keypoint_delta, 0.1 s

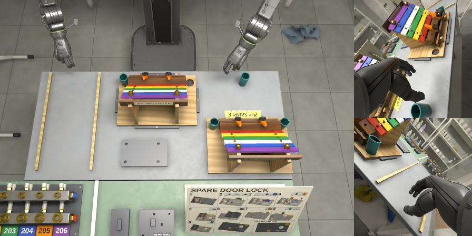R -454 1156 675, 0 100 -10, 20 -10 -97, 30, tips 13 18 104, 20 61 105, 5 61 106, -8 34 56, -18 33 50. L 232 1112 630, 2 100 0, 66 -1 75, 53, tips 13 -7 105, 20 -72 105, 5 -72 105, -8 -34 55, -18 -33 50. Base. Camera 1246, 0 94 34, 100 0 0

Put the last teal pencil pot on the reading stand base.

R500500500501499495499500504t500500500i500499500m500500500r500500500l499500500 L559520489502500499491498497t500500499i499500500m500500500l500500500 B500500500
